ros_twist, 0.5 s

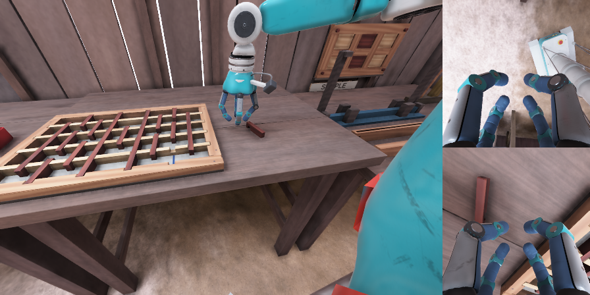R 418 -384 59, 1 0 -100, 70 71 1, 31, tips 0 -22 123, 22 0 123, 0 22 123, -22 0 123. L 389 302 226, -1 0 -100, 41 -91 0, 31, tips 0 22 123, 22 0 123, 0 -22 123, -22 0 123. Base. Head -43 38. Camera 139 -59 278, 58 -54 -61, -68 -73 0

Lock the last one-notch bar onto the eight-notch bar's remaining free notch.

right_twist: {linear: {x: -0.069, y: -0.093, z: -0.016}, angular: {x: -0.01, y: 0.00, z: -0.41}}
right_gripper: {position: 0.031}
right_thumb: {thumb_x: 0.000, thumb_y: 0.000, thumb_z: 0.000}
right_index: {index_x: 0.000, index_y: 0.000, index_z: 0.000}
right_middle: {middle_x: 0.000, middle_y: 0.000, middle_z: 0.000}
right_ring: {ring_x: 0.000, ring_y: 0.000, ring_z: 0.000}
left_twist: {linear: {x: 0.000, y: 0.000, z: 0.000}, angular: {x: 0.00, y: 0.00, z: 0.00}}
left_gripper: {position: 0.031}
left_thumb: {thumb_x: 0.000, thumb_y: 0.000, thumb_z: 0.000}
left_index: {index_x: 0.000, index_y: 0.000, index_z: 0.000}
left_middle: {middle_x: 0.000, middle_y: 0.000, middle_z: 0.000}
left_ring: {ring_x: 0.000, ring_y: 0.000, ring_z: 0.000}
cmd_vel: {linear: {x: 0.000, y: 0.000}, angular: {z: 0.000}}
head: {pan: 0.00, tilt: 0.00}
